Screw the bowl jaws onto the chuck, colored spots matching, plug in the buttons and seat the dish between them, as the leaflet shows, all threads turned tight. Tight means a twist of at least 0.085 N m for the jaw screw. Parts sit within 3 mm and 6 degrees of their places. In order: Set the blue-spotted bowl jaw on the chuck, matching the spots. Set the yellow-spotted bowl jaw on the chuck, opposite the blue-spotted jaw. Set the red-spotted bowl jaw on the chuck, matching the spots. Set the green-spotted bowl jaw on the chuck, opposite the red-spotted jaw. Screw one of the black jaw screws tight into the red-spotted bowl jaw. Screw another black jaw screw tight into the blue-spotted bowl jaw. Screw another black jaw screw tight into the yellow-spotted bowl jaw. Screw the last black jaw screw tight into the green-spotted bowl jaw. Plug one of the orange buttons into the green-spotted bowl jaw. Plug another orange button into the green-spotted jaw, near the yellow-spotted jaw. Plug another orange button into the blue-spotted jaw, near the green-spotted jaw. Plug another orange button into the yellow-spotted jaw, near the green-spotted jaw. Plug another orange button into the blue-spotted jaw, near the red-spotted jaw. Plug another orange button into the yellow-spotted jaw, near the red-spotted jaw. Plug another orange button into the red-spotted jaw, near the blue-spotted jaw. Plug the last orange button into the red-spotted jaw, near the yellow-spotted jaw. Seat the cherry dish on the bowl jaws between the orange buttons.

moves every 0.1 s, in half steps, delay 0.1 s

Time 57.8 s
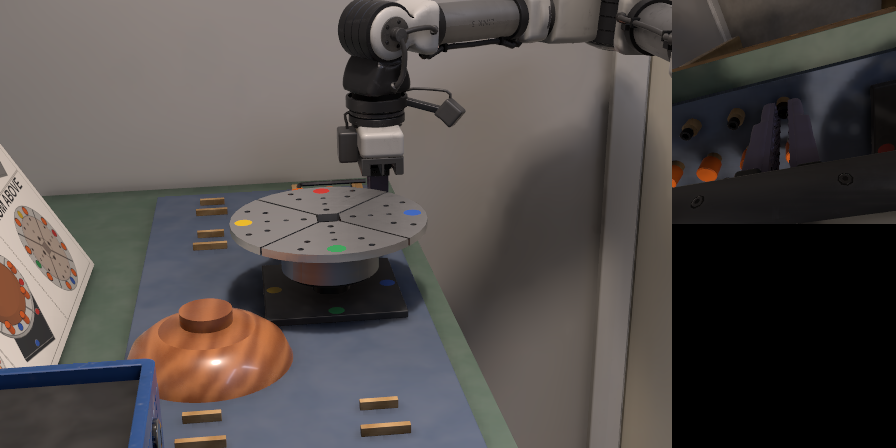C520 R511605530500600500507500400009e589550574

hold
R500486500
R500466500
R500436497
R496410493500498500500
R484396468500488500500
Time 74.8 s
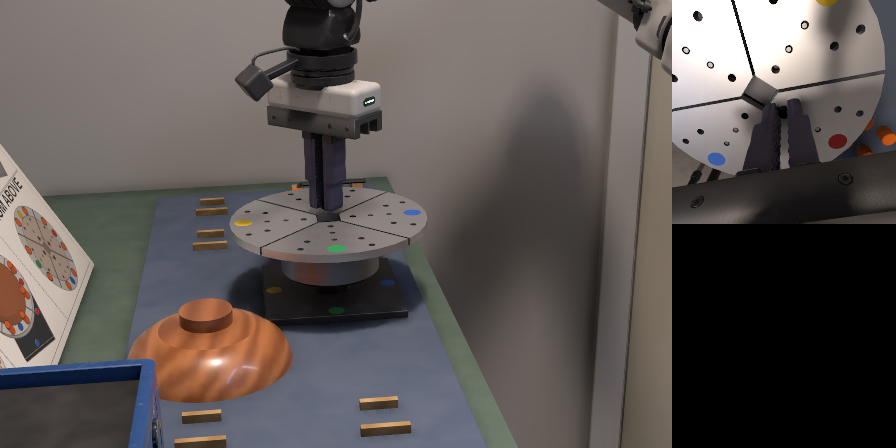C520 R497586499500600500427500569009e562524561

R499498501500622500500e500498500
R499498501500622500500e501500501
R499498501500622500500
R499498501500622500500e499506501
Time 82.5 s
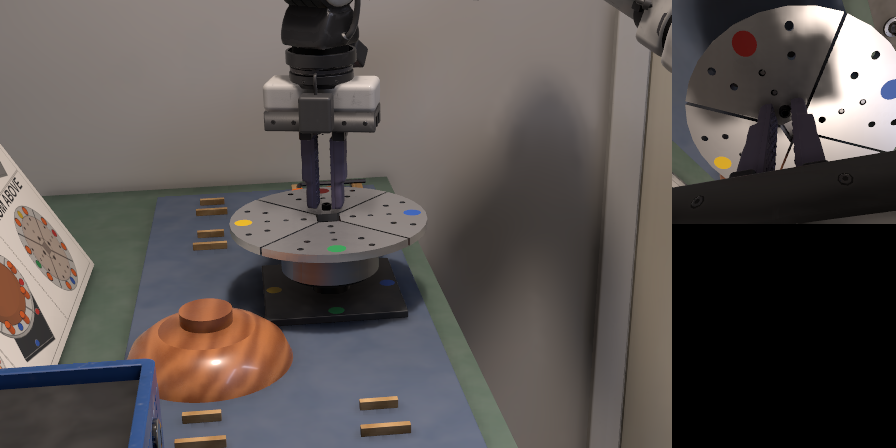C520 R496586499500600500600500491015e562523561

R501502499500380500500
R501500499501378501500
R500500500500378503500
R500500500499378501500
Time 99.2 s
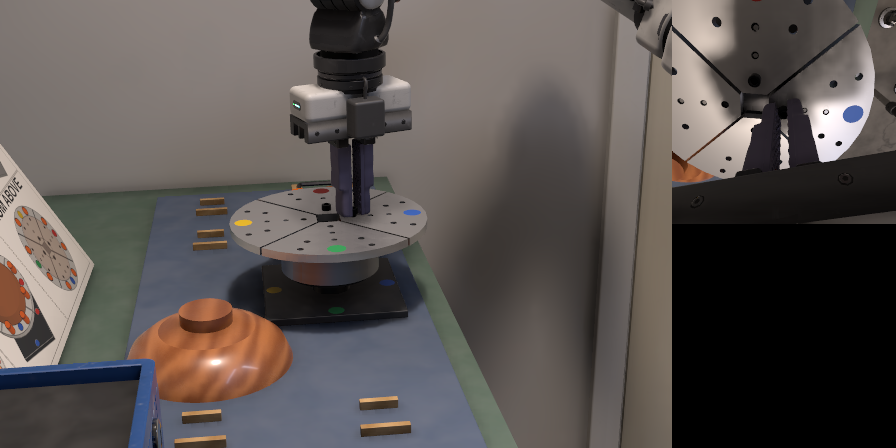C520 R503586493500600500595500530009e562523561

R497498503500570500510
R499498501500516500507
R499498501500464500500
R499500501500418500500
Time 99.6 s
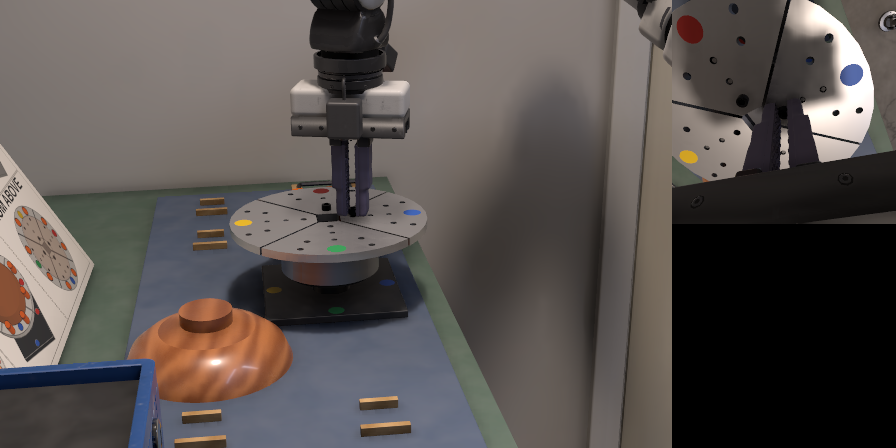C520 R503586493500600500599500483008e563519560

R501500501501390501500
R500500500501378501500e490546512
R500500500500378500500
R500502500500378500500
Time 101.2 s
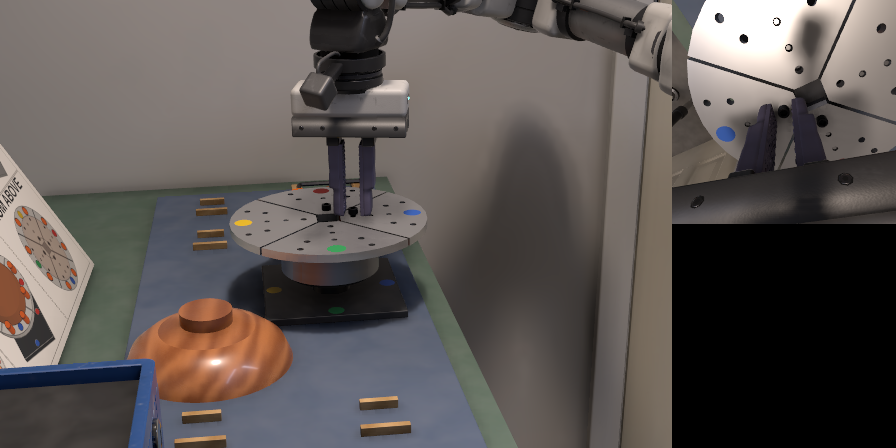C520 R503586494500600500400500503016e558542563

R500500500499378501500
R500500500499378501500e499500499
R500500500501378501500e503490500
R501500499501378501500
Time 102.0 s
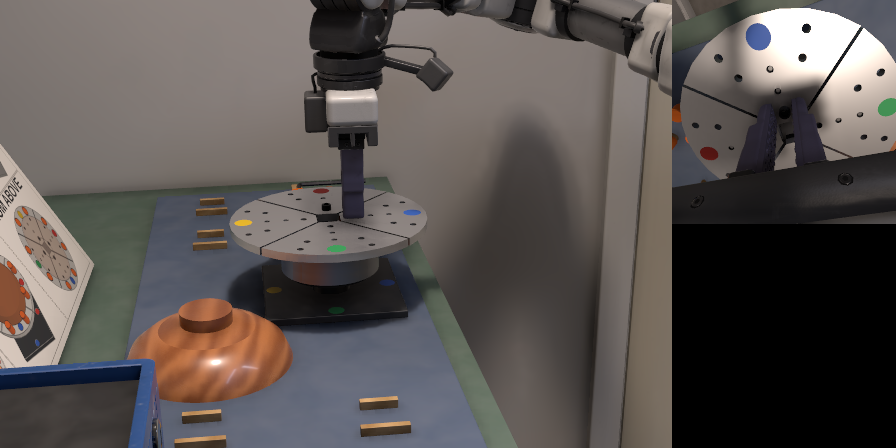C520 R503586494500600500513500401016e558541563

R500500500500424500500
R500500500500458500500
hold
R500500500501498501500
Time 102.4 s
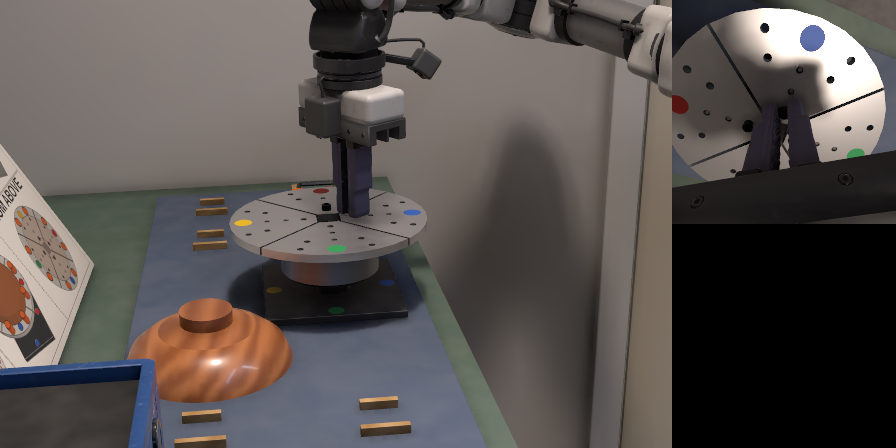C520 R503586493500600500563500422009e557543563

hold
R500500500500500500500
hold
hold
R499500501500526500500
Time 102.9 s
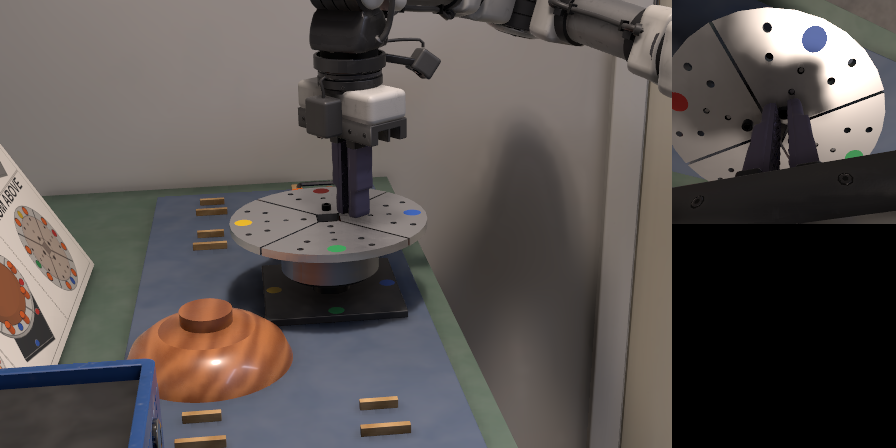C520 R503586493500600500564500423009e557543563

R499500501500556500500
R499500501500588500500
R499500501500610500500
R499500501500620500500
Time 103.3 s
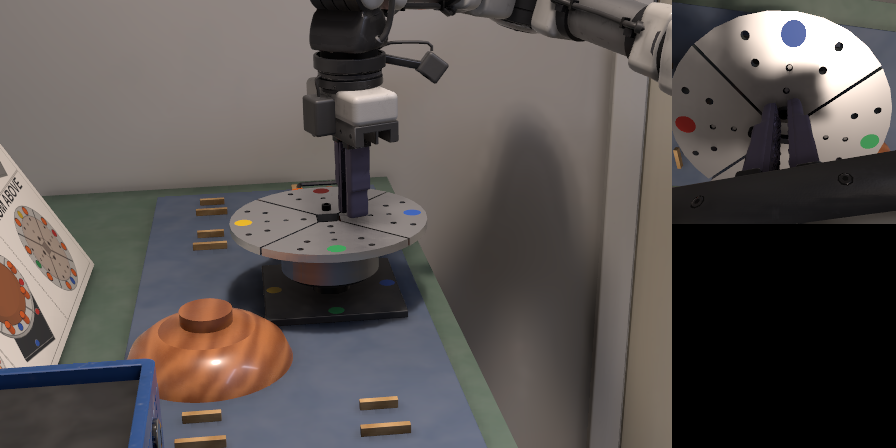C520 R503586493500600500534500406009e558541563

R499500501500622500500
R499500501500624500500
R499500501500624500500
R499498501500624500500
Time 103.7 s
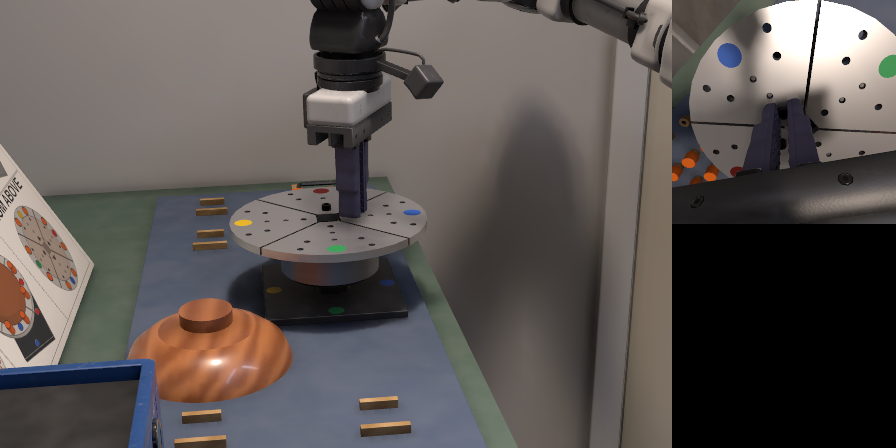C520 R503586493500600500452500412009e559534563

R499498501500624500500
R499498501500622500500e513452491
R500498503500622500500
R500498503501624499500e503484497
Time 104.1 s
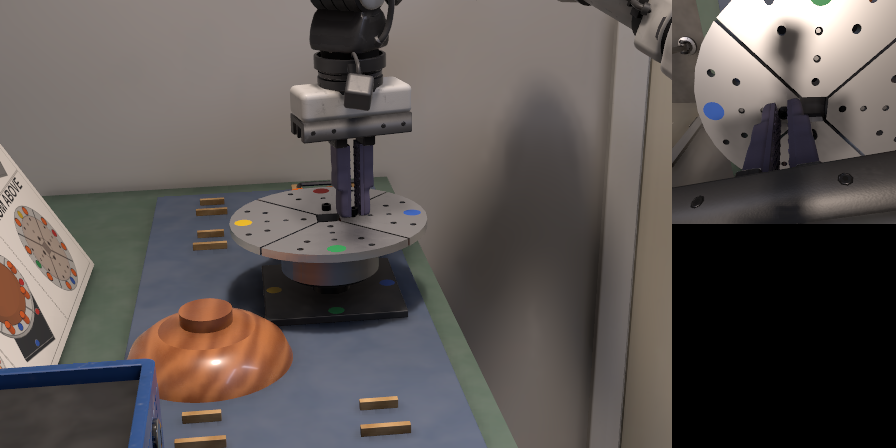C520 R503586493500600500402500480009e562526562

R500498503501624499500
R500498503500624500500e499506501
R500498503500622500500e501504501
R500498503500622500500e500502500
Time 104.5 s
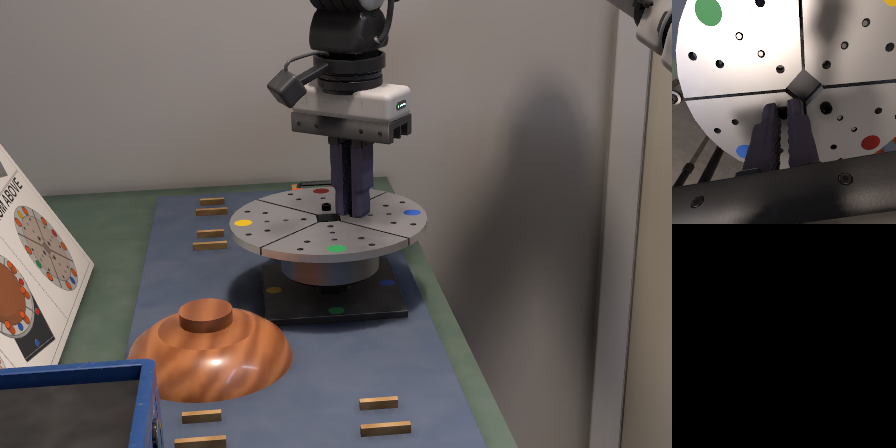C520 R503586493500600500421500562009e562524561

R500498503500622500500e501496499
R500498503500622500500e501496499
R500498503499622499500e500502500
R500498503499622499500e500494497
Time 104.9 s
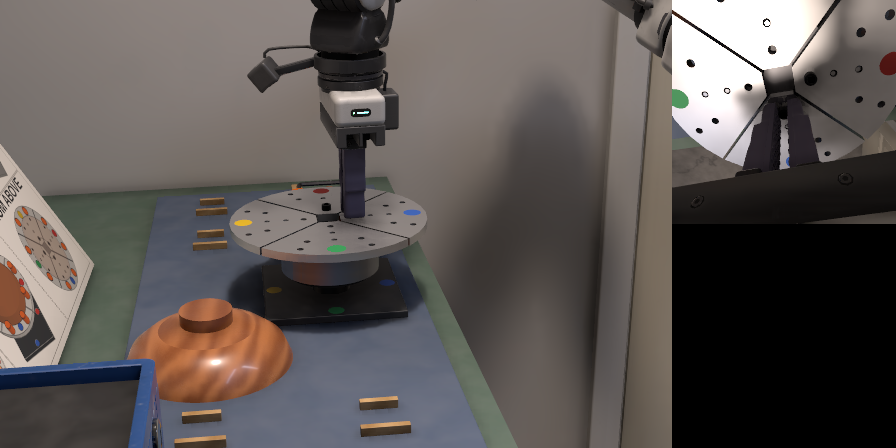C520 R503586493500600500496500600009e562524561

R500498503500622497500e499498499
R499498501501622499500e499498499
R499498501501622499500e501494499
R499498501500622500500e500500500
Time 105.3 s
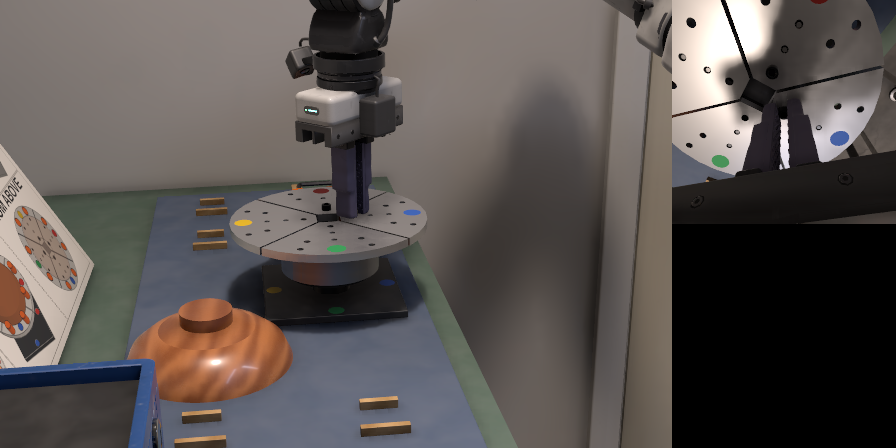C520 R503586493500600500573500568009e562524561

R499498501500618500500
R499498501500600500500e506480495
R499498501500572500510
R499498501500518500507
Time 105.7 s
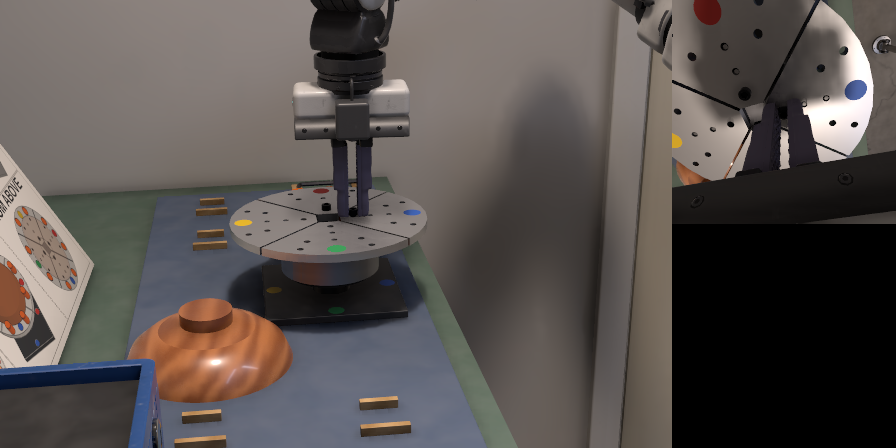C520 R503586493500600500600500495009e563522561

R499498501500464500500
R499498501500416500500
R500500500500390500500
R500500500501380501500
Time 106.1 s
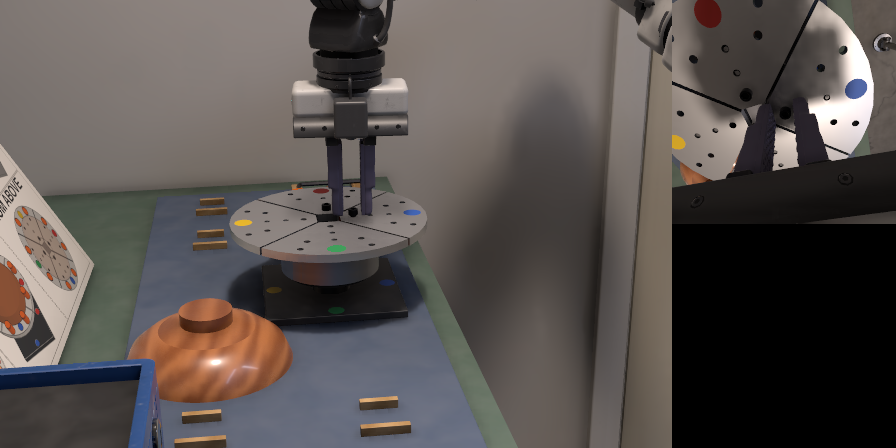C520 R503586494500600500600500510016e563523561

R500500500501378501500e490542509
R501500499500378500500
R501502499500378500500
R500500500500378500500
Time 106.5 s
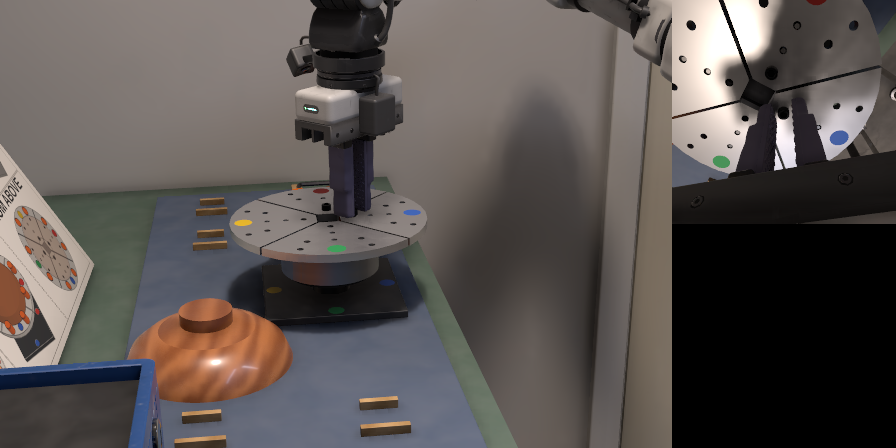C520 R503586494500600500558500582016e560531563

R500500500501378501500
R500500500499378501500
R501500499499378501500e490540501
R500500500500378500500
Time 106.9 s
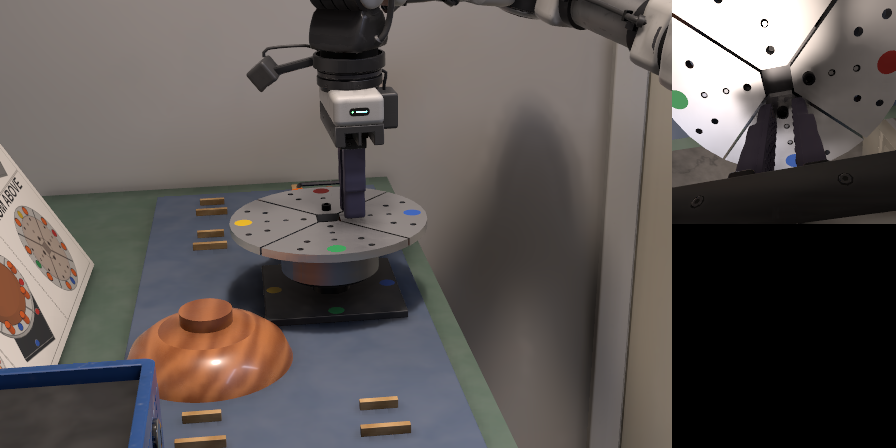C520 R503586493500600500475500597016e559538563

R500502500501378501500e499498499
R500500500500378500500
R500500500500378500500
R499500499499378501500e501494499
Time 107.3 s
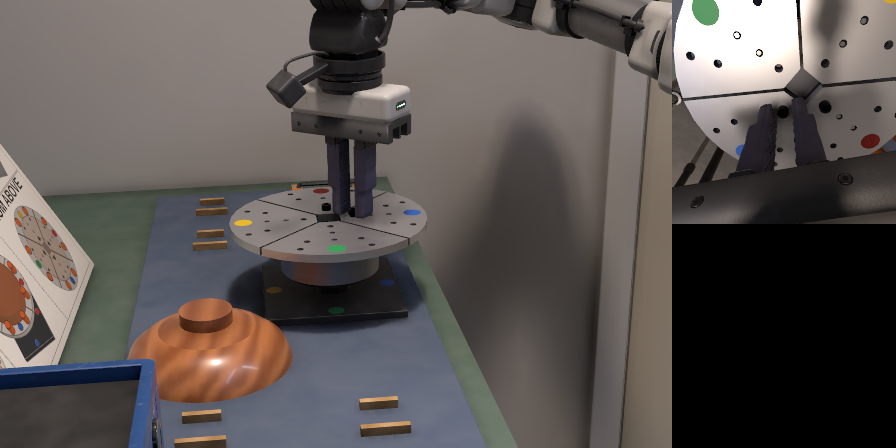C520 R503586494500600500410500544016e558541563

R500500500499378501500e506484500
R501498501500380500500
R500500500500378500500e496516501
R499502499500378500500e500496500
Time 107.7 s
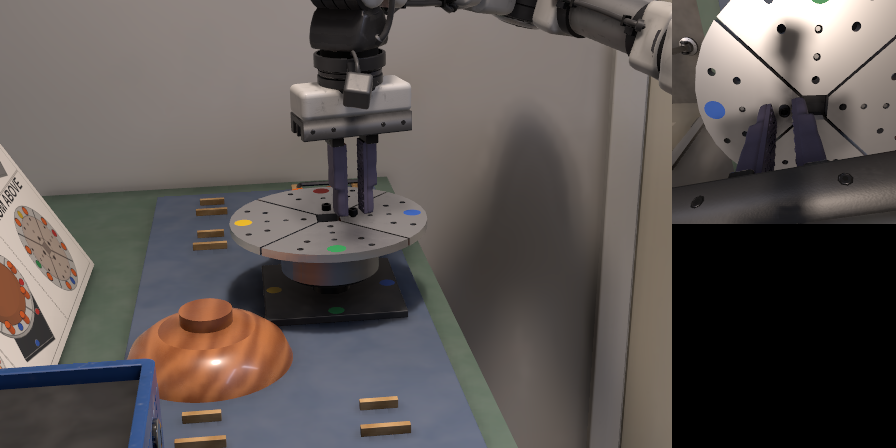C520 R503586494500600500408500461016e558541563

R500500500500378503500
R500500500500378503500
R500500500500378500500e500496500
R500500500500378500500e500486497
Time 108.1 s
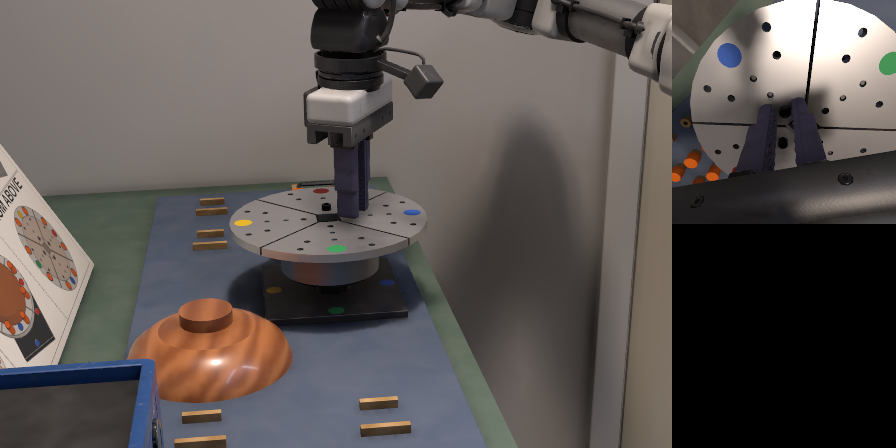C520 R503586494499600500470500405016e558543564

R500500500500382500485
R500500500500400500500
R500500500500424500500
R500500500501458501500
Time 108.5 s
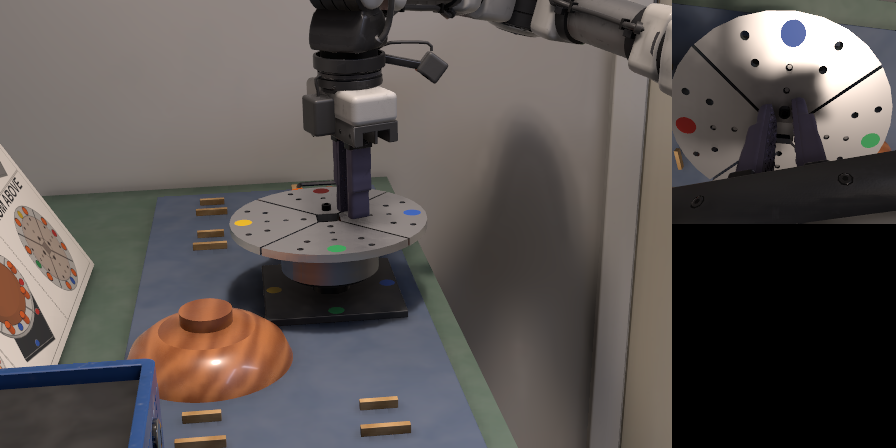C520 R503586493500600500548500412016e557543563

R500500500501484501500
hold
hold
hold
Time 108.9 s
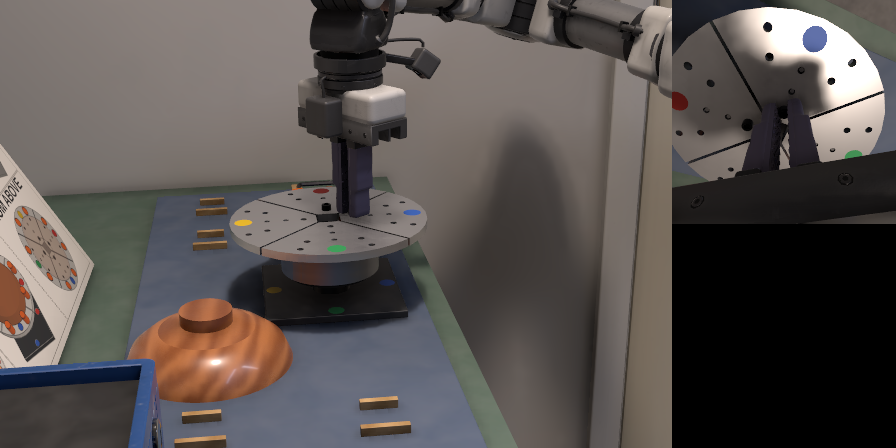C520 R503586493500600500564500423009e557544563

hold
R500500500500526500500
R500500500500556500500
R499500501500588500500
R499500501500608500500
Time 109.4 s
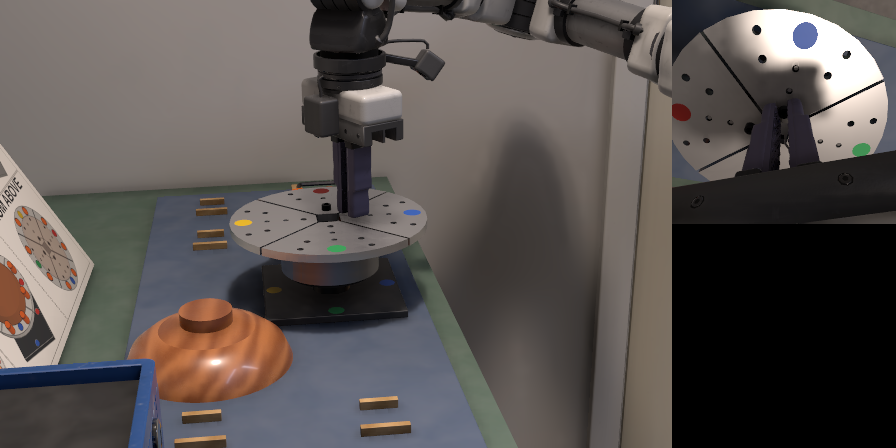C520 R503586493500600500549500413009e557543563

R499500501500620500500
R499500501500622500500
R499500501500622500500
R499500501500622500500
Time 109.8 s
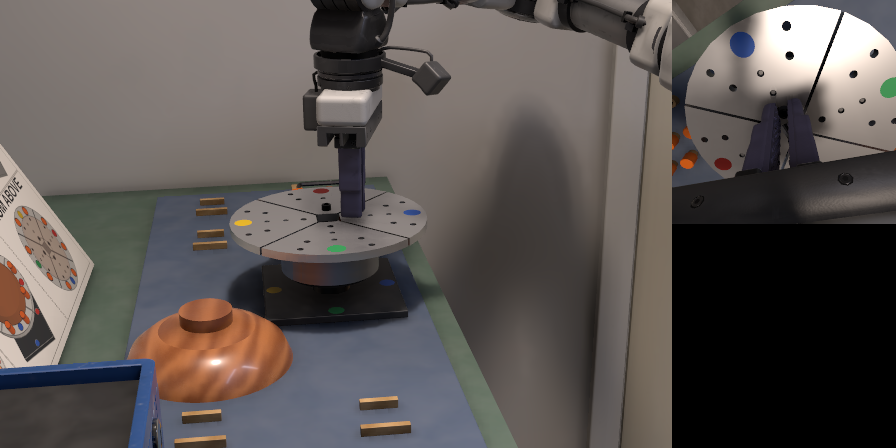C520 R503586493500600500471500404009e559537563

R499500501500622500500e512456495
R499500501500622500500
R499500501500622500500
R499498501500622500500
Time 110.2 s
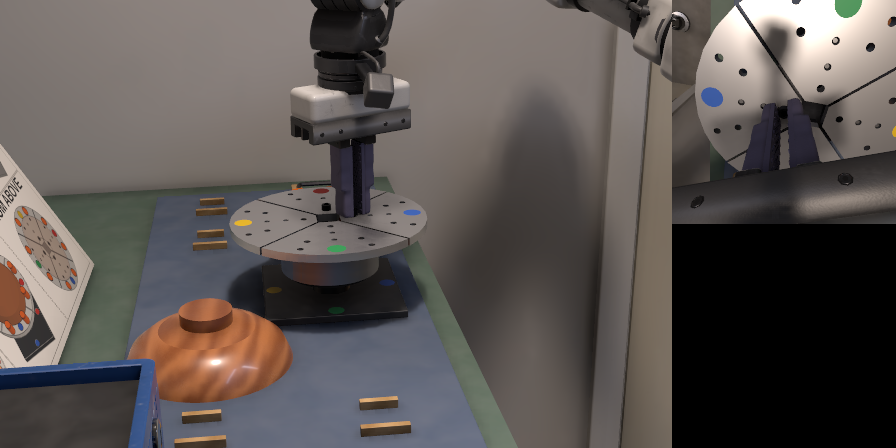C520 R503586493500600500409500460009e561529562

R500498503500622500500e507474493
R500498503500622500500e503492497
R500498503500622500500
R499498501499622499500e499500499
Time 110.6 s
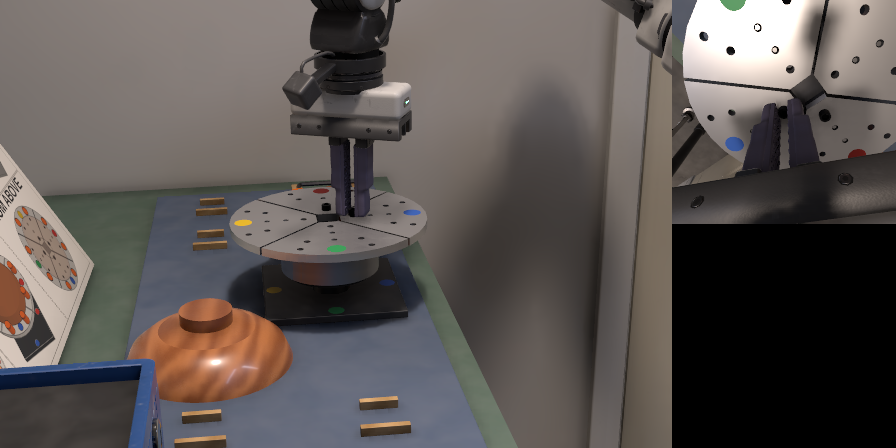C520 R503586493500600500410500543009e562524561

R499498501500622497500e499498499
R499498501500622497500e499504501
R500498503500622500500e500500500
R500498503501622501500e503496500
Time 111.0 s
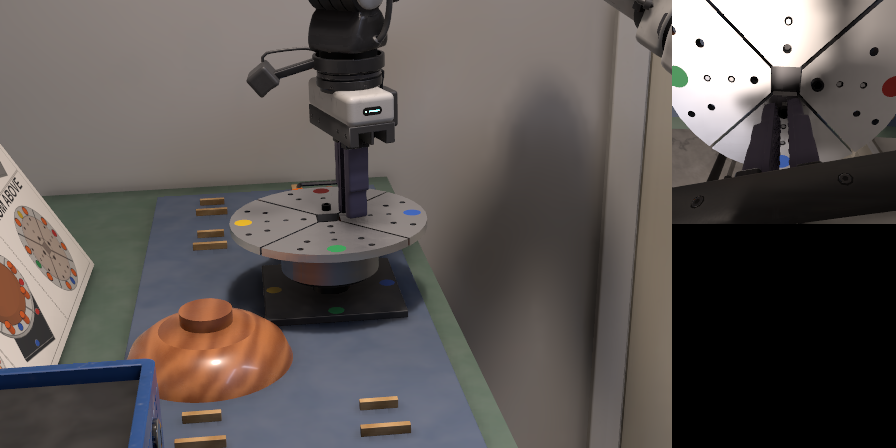C520 R503586493501600500474501597009e562524561

R500498503501622499500e500500500
R499498501501622499500e500494497
R499498501500622500500e499504501
R499498501500622500500e501494499
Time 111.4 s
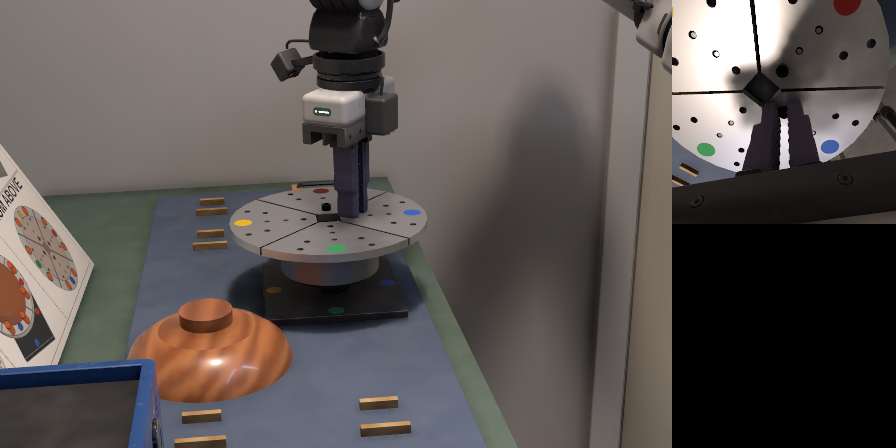C520 R503586493500600500557500582009e562524561

R499498501500622500500e499504501
R499498501500618500500e500500500
R499498501500600500500
R499498501500572500510
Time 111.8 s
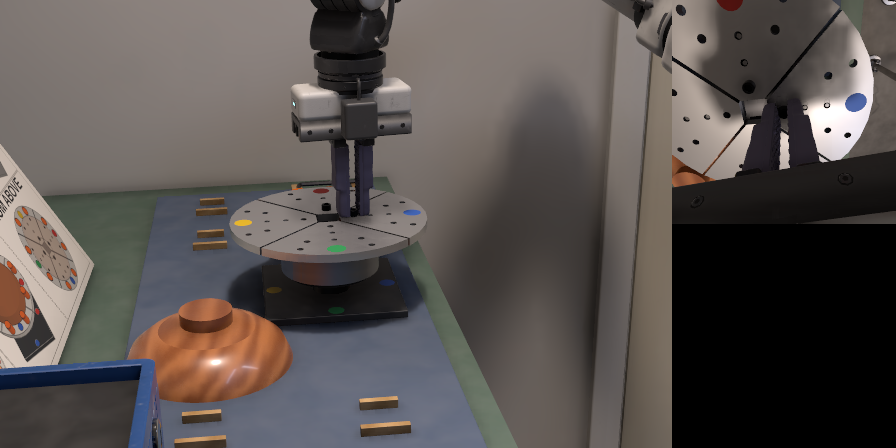C520 R503586493500600500599500511009e562524561

R499498501500518500506
R499498501500462500500
R499498501500416500500e491534508
R500498500500390500500
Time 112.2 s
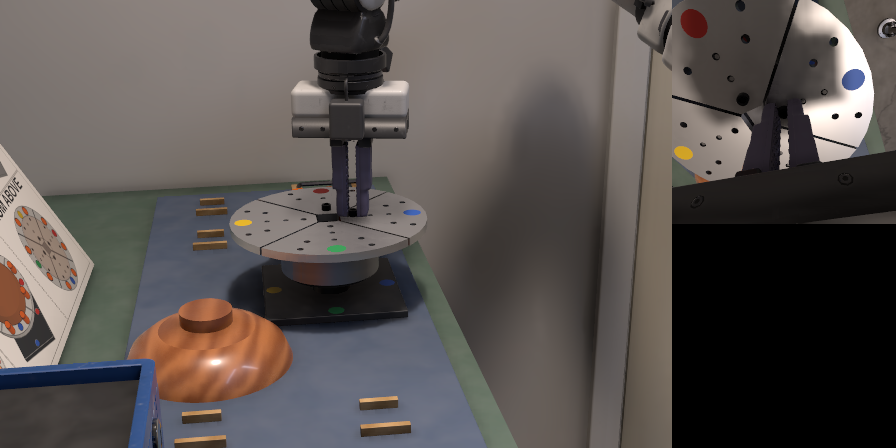C520 R503586493500600500600500493011e563523561

R500500500500380500500
R500500500501378501500
R500502500501378501500
R501502499500378500500e488542505
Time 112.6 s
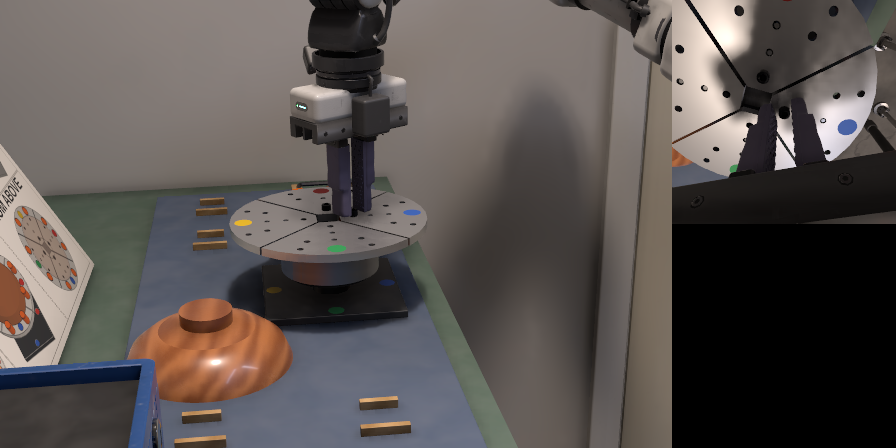C520 R503586494500600500574500567015e561530563

R501500499500378500500
R500500500499378501500
R500500500499378501500
R500500500500378500500
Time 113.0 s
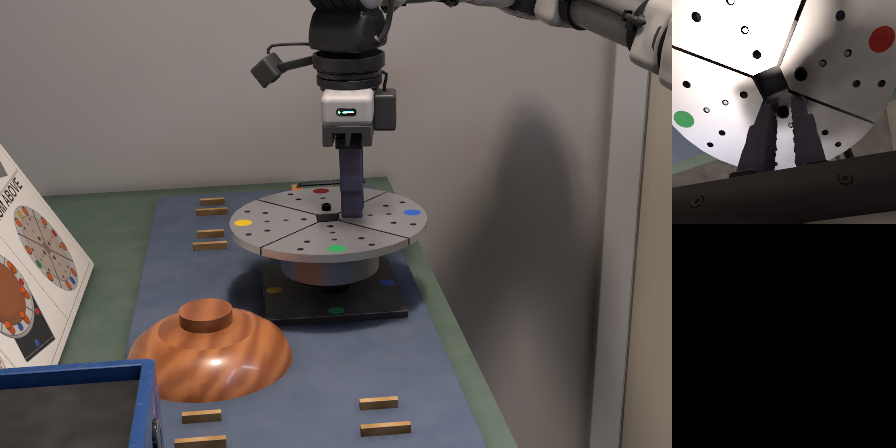C520 R503586493500600500497500600015e559538563

R500500500501378501500e496506498
R500500500501378501500e501492499
R500500500500378500500
R500500500500378500500e497510500
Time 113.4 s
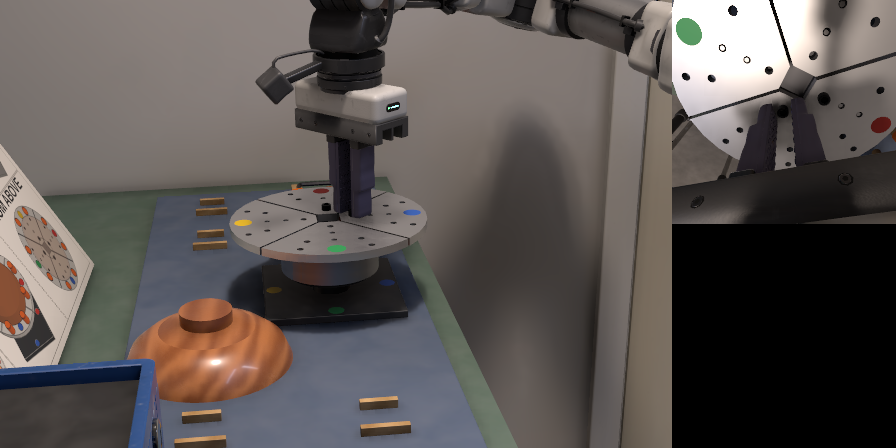C520 R503586494500600500422500562015e558540563

R500500500499378501500e503492500
R500500500499378501500
R500500500500378500500
R500500500500378500500e499498499
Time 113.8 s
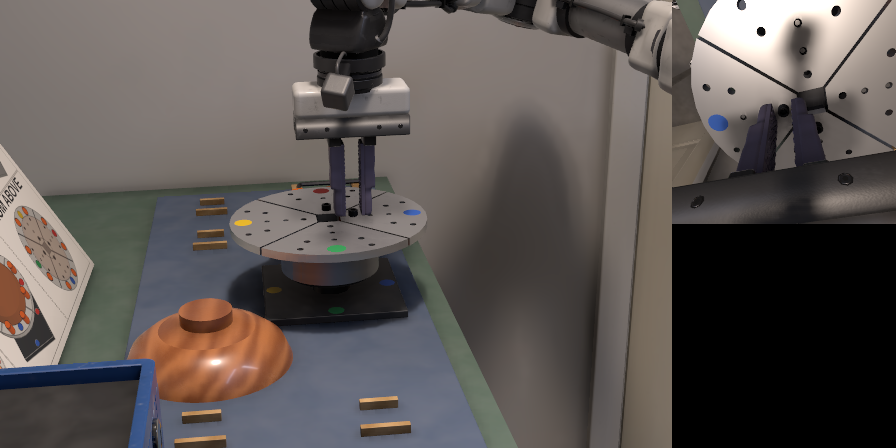C520 R503586494500600500402500481015e558541563

R500500500500378500500e503488500
R501500499500378500500
R500500500500378500500e497508500
R500500500499380501500e504488499
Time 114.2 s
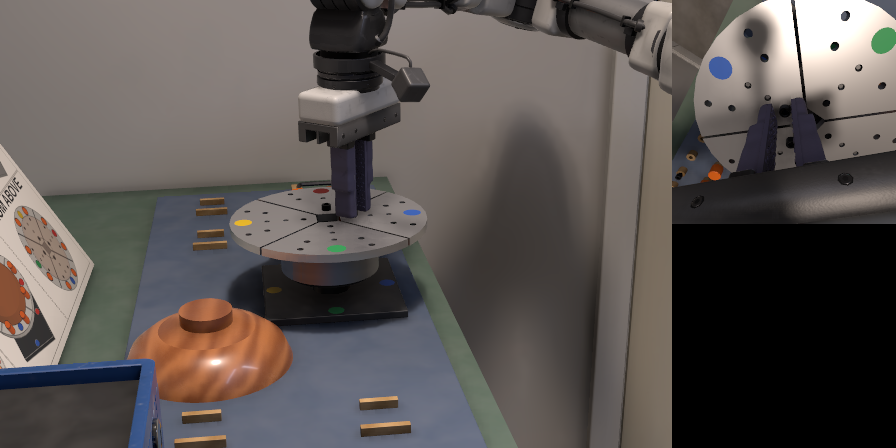C520 R503586493500600500451500413015e558542563

R500500500499380501500
R500500500501382501485
R499500501501398501500
R500500500500424500500
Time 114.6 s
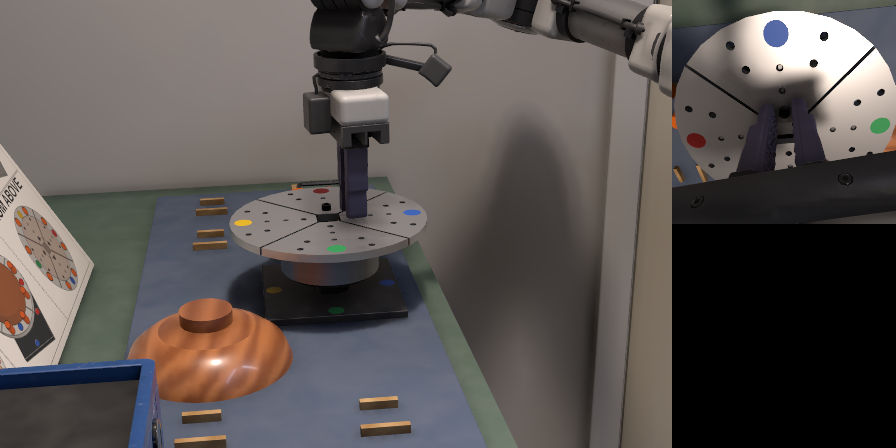C520 R503586494500600500533500406015e558542563

R501500499500458500500
R500500500500484500500
hold
hold
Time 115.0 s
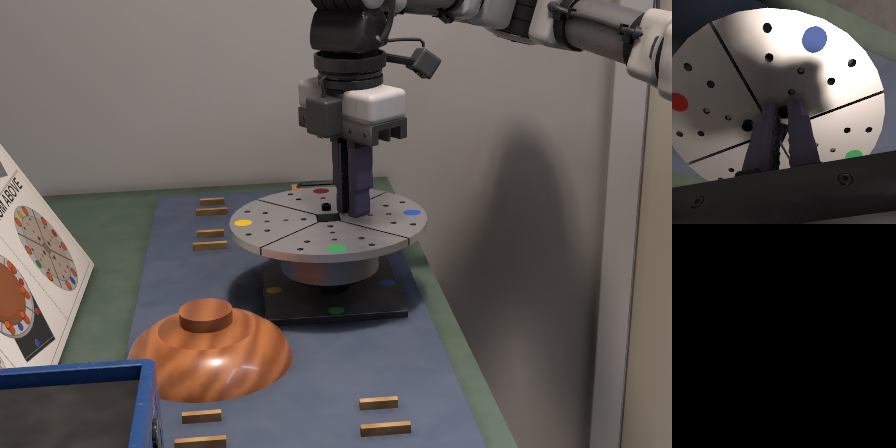C520 R503586493500600500564500423009e557545563

hold
hold
R500500500500526500500
R500500500500556500500
R499500501500588500500
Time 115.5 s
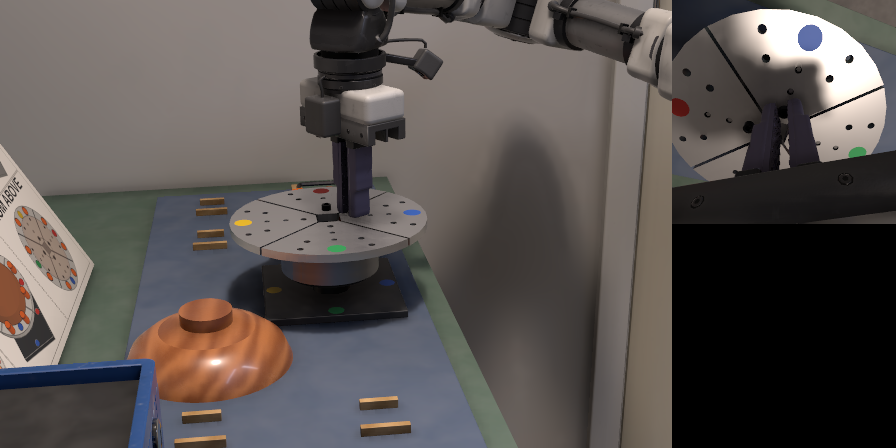C520 R503586493500600500555500416009e557545563

R499500501500608500500
R499500501501620499500
R499500501501622499500
R499500501500622500500
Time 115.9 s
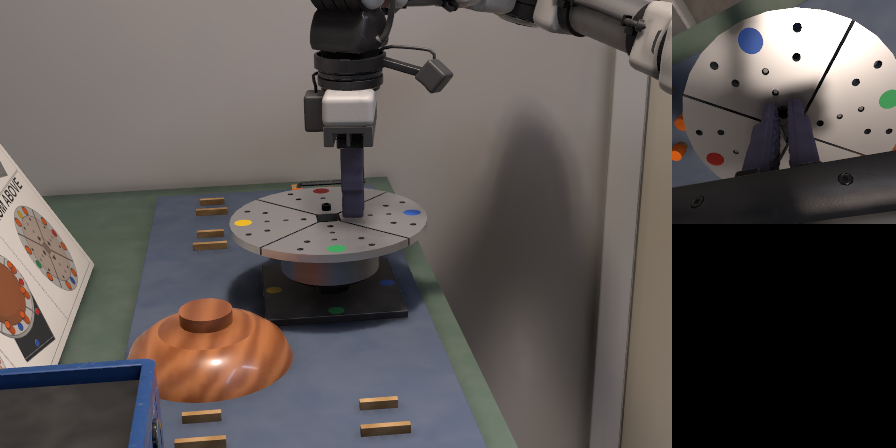C520 R503586493500600500482500402009e558540563

R499500501500622500500
R499500501500622500500
R499500501500622500500
R498500504500622500500
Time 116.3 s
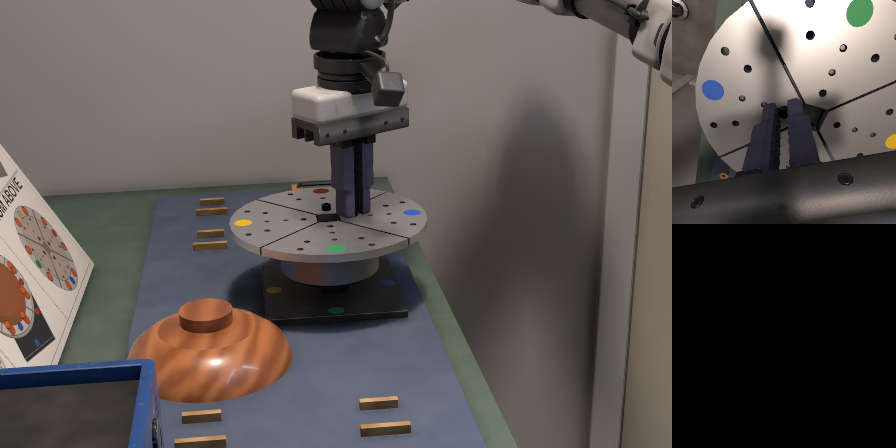C520 R503586493500600500414500450009e560533563

R498498504501622499500
R498498504501622499500
R500498503501622499500e504476496
R500498503500624500500e503488497
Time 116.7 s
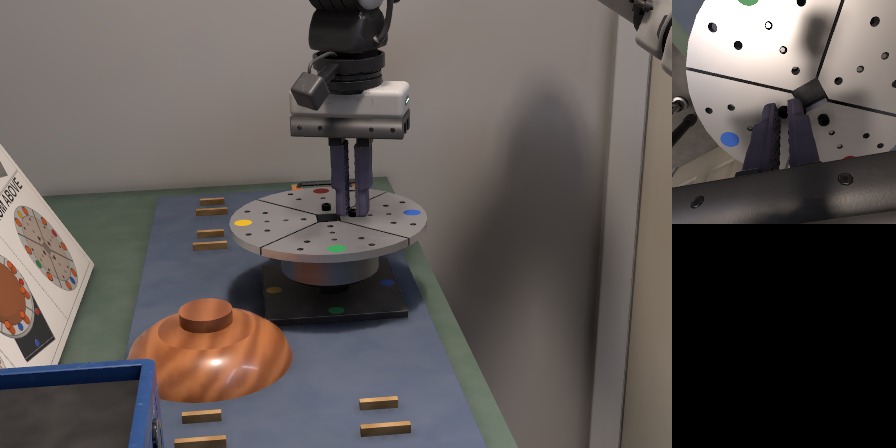C520 R503586493500600500405500533009e562525561

R500498503501624499500e501492499
R500498503501622499500e500502500
R500498503501622499500e501494499
R500498503500622500500e499506501
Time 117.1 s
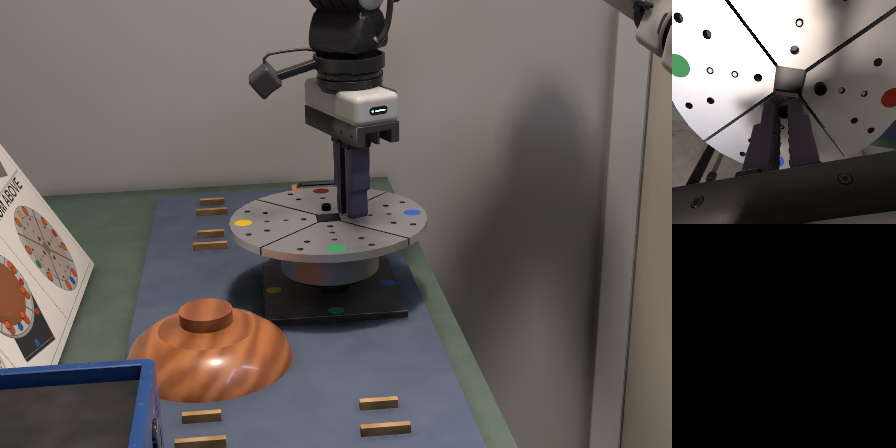C520 R503586493500600500464500593009e562524561

R500498503500622500500
R500498503501622499500e499504501
R500498503501622499500e499504501
R500498503499622499500e500504500
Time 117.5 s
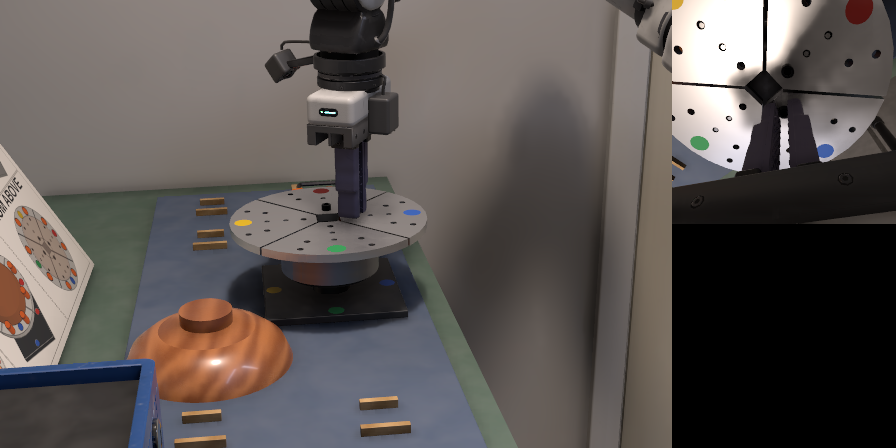C520 R503586493500600500547500588009e562523561

R499498501500622500500e500498500
R499498501500622500500
R499498501501618499500e497502500
R499498501500600500500
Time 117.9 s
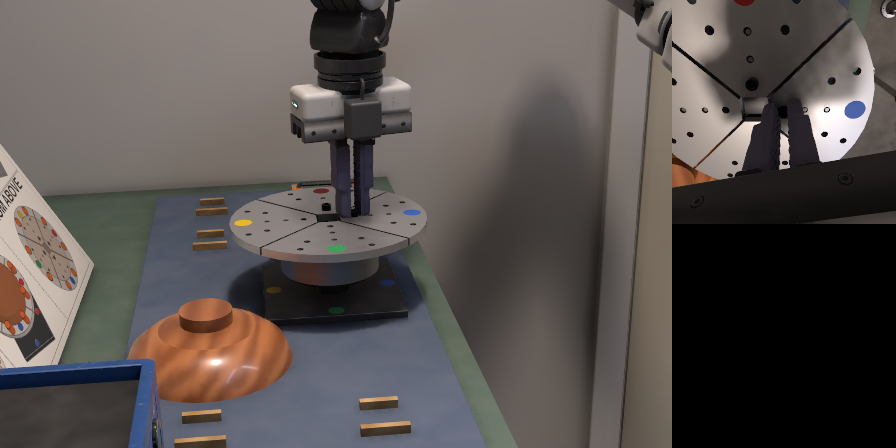C520 R503586493500600500598500521009e563523561

R499498501500572500510e500500500
R499498501500518500506
R499498501500462500500
R499498501500416500500
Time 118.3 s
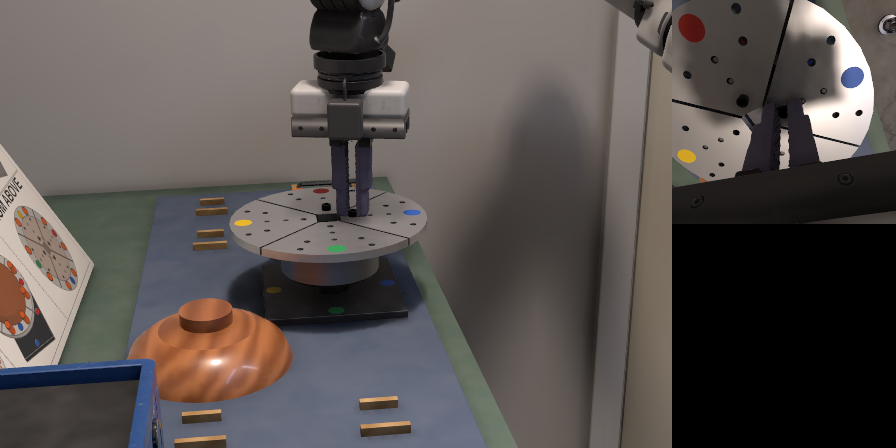C520 R503586493500600500599500487009e562524561

R500500500500390500500
R500500497500380500500
R501500499501378501500
R500500500500378503500e491542505
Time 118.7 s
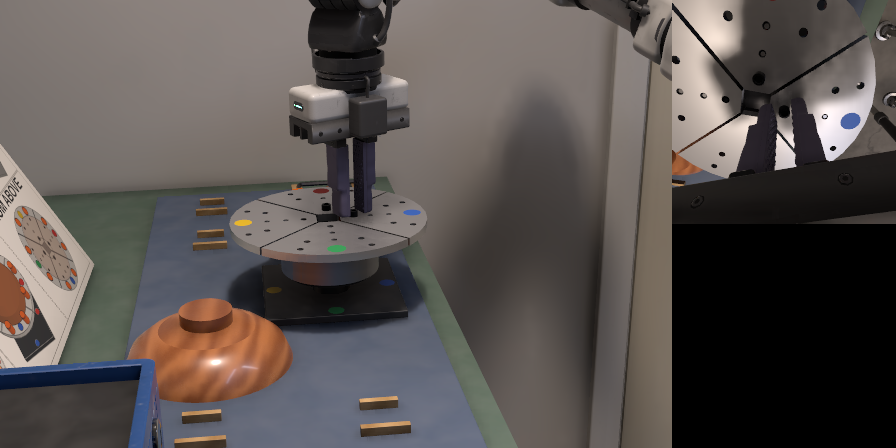C520 R503586493500600500581500559015e561530562

R500502500499378501500
R500502500500378500500
R500500500500378500500
R501500499500378500500
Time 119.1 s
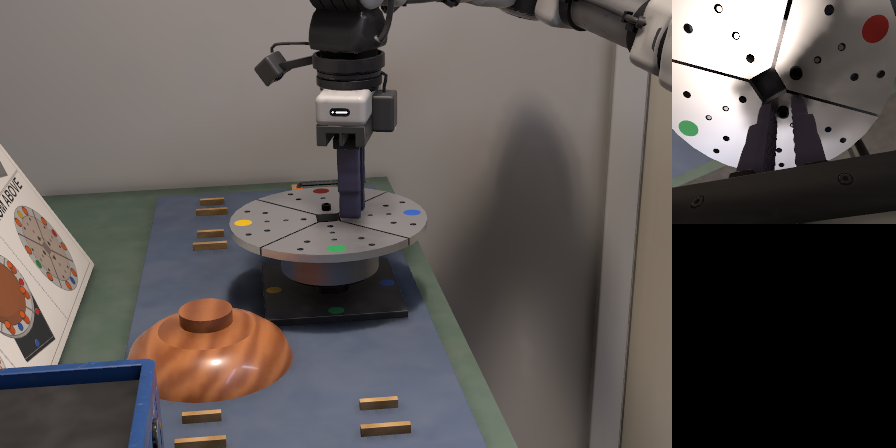C520 R503586493500600500507500600015e559537563

R500500500501378501500
R500500500501378501500e500496500
R500500500500378500500
R500500500500378500500
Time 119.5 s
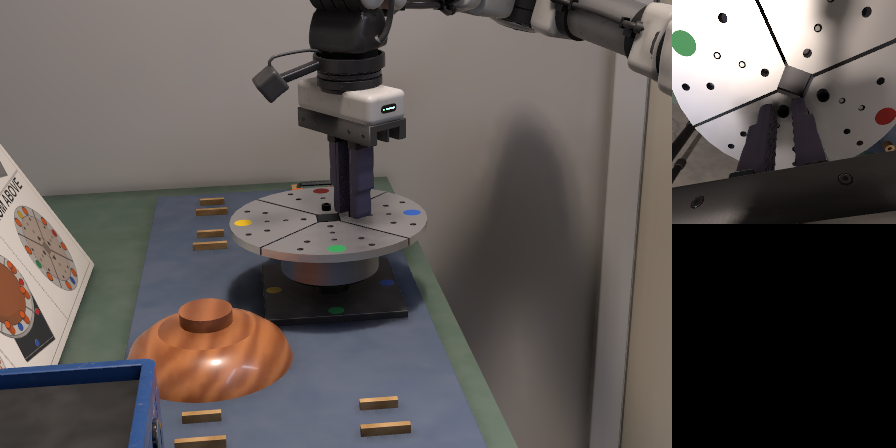C520 R503586493500600501429500570015e558541563

R500500500499378501500e503496500
R500500500499378501500
R501500501500378500500
R500500500500378500500e496506498
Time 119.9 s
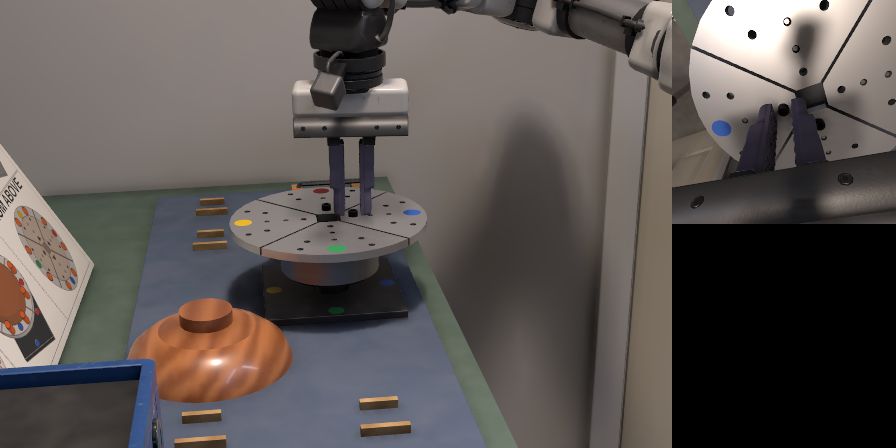C520 R503586494500600500400500492015e558541563

R499500499500380500500e503484500
R500500500500380500500
R500500500500378500500e501502501
R500500500499378501500e504488499
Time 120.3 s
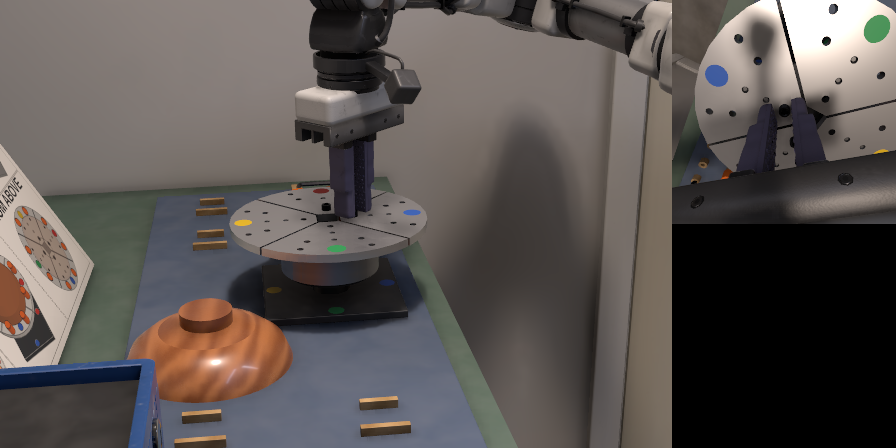C520 R503586494500600500441500419015e558541563

R500500500499378501500
R500500500501378501500
R500502500501382501485
R500500500500400500500
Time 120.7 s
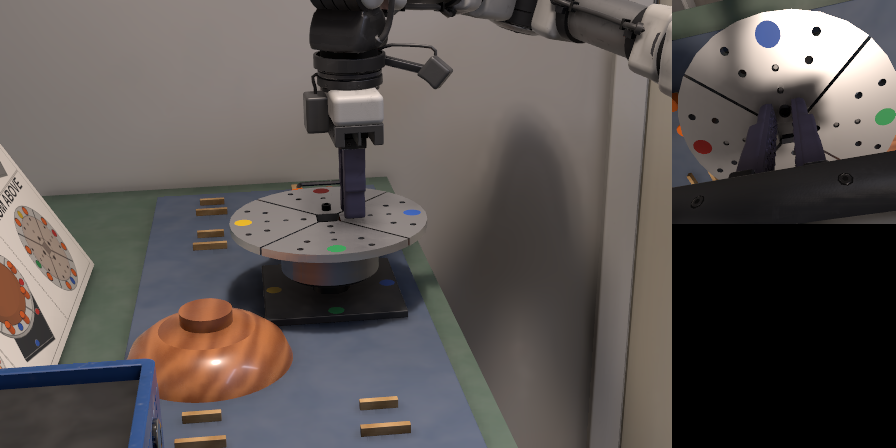C520 R503586494500600500523500403015e558542563

R500500500500424500500
R500500500500456500500
hold
hold
